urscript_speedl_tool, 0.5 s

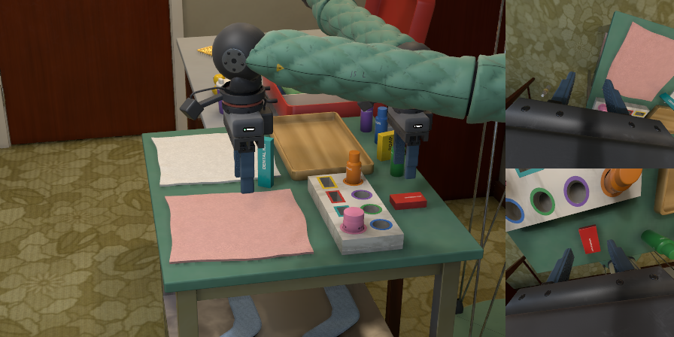R 293 717 1516, 0 100 0, -17 0 99, 60. L -20 592 1213, 0 100 0, -17 0 98, 50. Camera 805, 0 43 90, 100 1 0

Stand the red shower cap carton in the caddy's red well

speedl(in_tool([-0.033, -0.014, -0.001, 0.00, 0.00, 0.18]), a=5) # right
rq_move(172) # right
speedl(in_tool([0.000, 0.000, 0.000, 0.00, 0.00, 0.00]), a=5) # left
rq_move(140) # left
